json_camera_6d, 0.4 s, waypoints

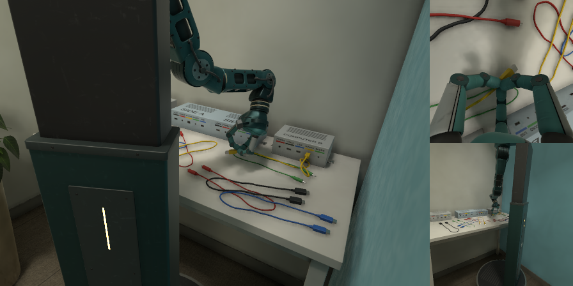R 76 29 910, -41 79 45, -28 -58 76, 1, tips 0 -10 136, 5 3 132, -9 5 135. Base. Camera 454, 5 -90 -43
{"arm": {"position": [0.076, 0.029, 0.910], "rotation": [-0.864, -0.190, -0.466, -0.285, -0.578, 0.764], "gripper": 0.001, "thumb": [0.000, -0.010, 0.136], "index": [0.005, 0.003, 0.132], "middle": [-0.009, 0.005, 0.135]}, "base": [0.000, 0.000, 0.000]}

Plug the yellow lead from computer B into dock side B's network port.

{"arm": {"position": [0.065, 0.001, 0.917], "rotation": [-0.924, -0.127, -0.362, -0.204, -0.635, 0.745], "gripper": 0.000, "thumb": [0.000, -0.005, 0.131], "index": [0.002, 0.001, 0.130], "middle": [-0.001, 0.000, 0.130]}, "base": [0.000, 0.000, 0.000]}
